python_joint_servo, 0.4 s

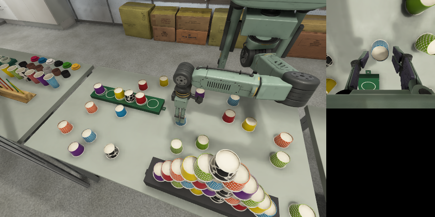R joints -19 107 85 109 -107 -89 -1, 590 -284 892, 0 0 -100, 100 -1 0, 62. Torso joints 608. Base. Camera 1037 -183 1517, -57 -25 -78, -33 94 -7
arm.servo_j([-0.329, 1.861, 1.481, 1.907, -1.871, -1.553, -0.011])
arm.gripper.move(0.062)
torso.move(0.608)
base.move(0.000, 0.000, 0.000)

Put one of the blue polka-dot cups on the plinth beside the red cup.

arm.servo_j([-0.330, 1.853, 1.491, 1.913, -1.862, -1.548, -0.012])
